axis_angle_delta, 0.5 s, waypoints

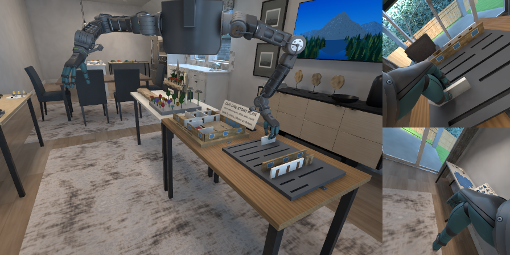R 391 -471 1207, 0 0 -100, 100 -1 0, 96, tips 15 -12 123, 21 106 124, 4 106 125, -13 107 122. L 84 497 882, 5 4 -100, -80 -60 -7, 6, tips 15 -33 124, 24 -54 126, 6 -55 125, -10 -40 66. Base. Camera 1232 196 1366, -92 -14 -37, -16 99 2

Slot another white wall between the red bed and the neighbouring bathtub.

right position: 0.0 0.0 0.0; thumb: 0.0 0.0 0.0
left position: 0.0 -0.1 2.0; gripper: 0.0; thumb: 0.2 -1.7 -0.6; index: -0.2 0.6 -0.3; middle: 0.0 0.6 -0.3; ring: 0.0 0.0 -0.5
base: 0.0 0.0 0.0
